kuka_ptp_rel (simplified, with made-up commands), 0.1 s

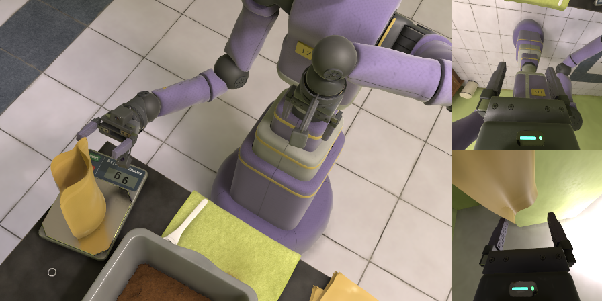R joints 23 0 27 85 -63 34 -112, 501 -264 977, 89 6 46, -8 100 4, 68. L joints 140 28 -101 95 -51 97 -114, 322 59 1119, 0 0 -100, 0 -100 0, 68. Torso joints 324. Camera 852 138 1910, -45 -18 -88, -52 85 9

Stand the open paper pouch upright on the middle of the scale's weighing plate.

R: PTP_REL {A1 -3.33, A2 0.98, A3 -0.04, A4 4.42, A5 -0.18, A6 -0.99, A7 3.01}
R: GRIP(67.7)
